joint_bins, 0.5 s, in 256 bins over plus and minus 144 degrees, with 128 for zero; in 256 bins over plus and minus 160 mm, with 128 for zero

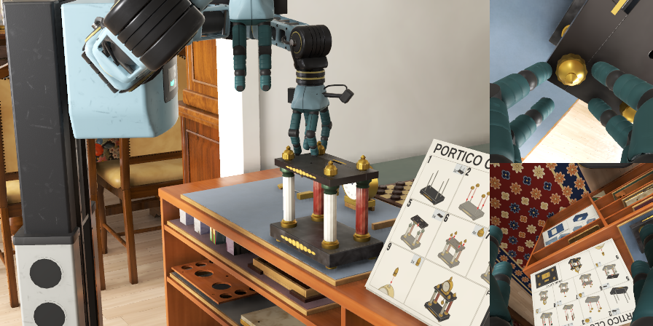R joints 128 73 -85 136 129 -109 -19, 268 -231 424, 0 0 -100, 0 100 0, 112, tips 19 -66 131, 19 66 131, -19 66 131, -19 -66 131. L joints 89 63 -96 126 -94 85 -52, 384 209 207, 0 0 -100, -42 -91 0, 32, tips 19 24 131, 19 -24 131, -19 -24 131, -19 24 131. Torso joints 753. Base. Camera 276 -1463 603, -2 97 -25, 100 1 -2

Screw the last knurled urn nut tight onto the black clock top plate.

128 128 128 128 128 128 128 255 128 128 128 128 128 128 128 128 128 128 128 128 128 128 128 128 128 128 128 41 128 123 127 128 134 128 128 135 128 128 121 128 128 128 128 128
